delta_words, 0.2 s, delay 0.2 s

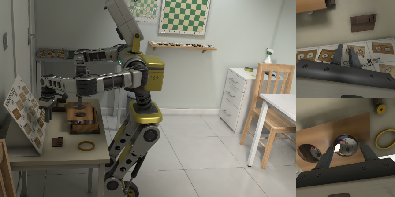R -321 759 1709, 0 100 0, -22 0 97, 73. L -434 752 1475, 0 100 0, -13 0 -99, 19. Base. Camera 854, 4 37 93, 99 -11 0

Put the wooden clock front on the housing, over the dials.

R right 17 down 4 away 3 tipaway 0 close 10 L right 0 B500500500
